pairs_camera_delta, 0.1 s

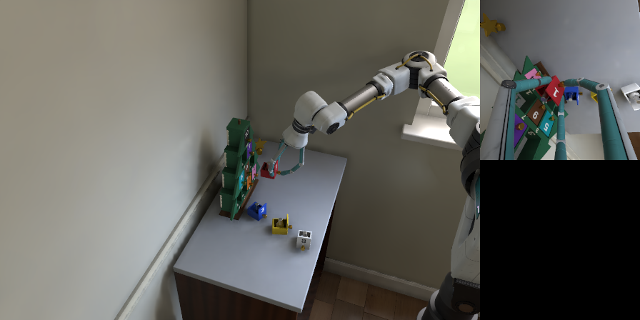R 135 35 1506, -28 68 68, 14 73 -67, 36, tips 0 -27 199, 13 9 198, -24 17 201. Base. Camera 1912, -1 -77 -64

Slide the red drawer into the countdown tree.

position x=-26 y=-18 z=+10 rotation rx=+0.4 ry=+0.2 rz=+0.5 grip=-15 thumb thumb_x=+0 thumb_y=+18 thumb_z=-5 index index_x=-1 index_y=-1 index_z=+0 middle middle_x=+16 middle_y=-22 middle_z=-7 | base forward=+0 left=+0 turn_left=+0.0
